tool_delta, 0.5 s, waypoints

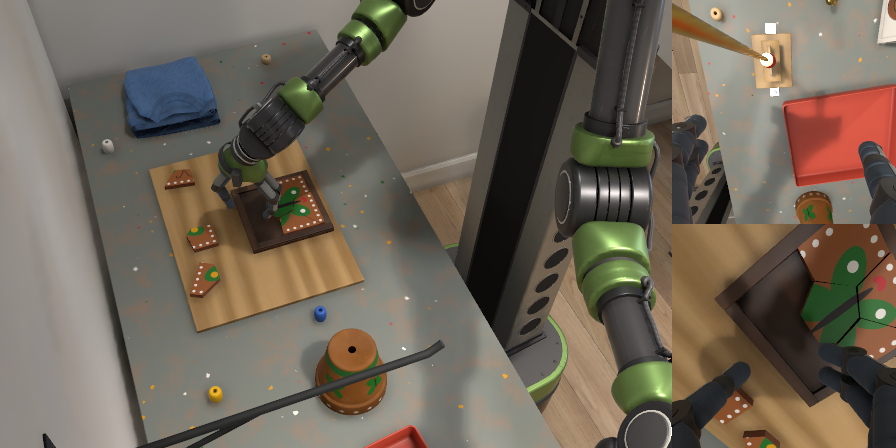R -165 1103 948, 2 100 0, 98 -1 -20, 58, tips 0 -38 146, 12 37 146, -12 37 147. L 243 906 268, -2 100 0, -98 -2 -22, 126, tips 0 75 145, 12 -74 147, -12 -74 147. Base. Camera 1164, 0 77 63, 100 0 0

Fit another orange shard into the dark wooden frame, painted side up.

R439419494502499435501t500500500i500500500m500500500 L500500500 B500500500
